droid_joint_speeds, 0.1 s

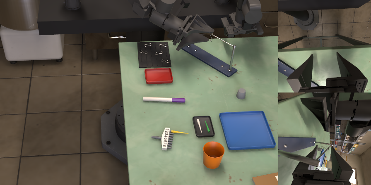R joints 45 33 109 -34 76 90, 409 170 103, 48 83 -30, 22 22 95, 44. L joints 0 10 116 56 91 3, 308 299 31, -4 2 -100, -5 100 3, 75. Camera 1648 -173 1043, -72 6 -69, 8 100 1

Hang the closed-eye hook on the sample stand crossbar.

[0.00, 0.00, 0.00, 0.00, 0.00, 0.00, 0.42, 0.00, 0.00, 0.00, 0.00, 0.00, 0.00, 0.00]
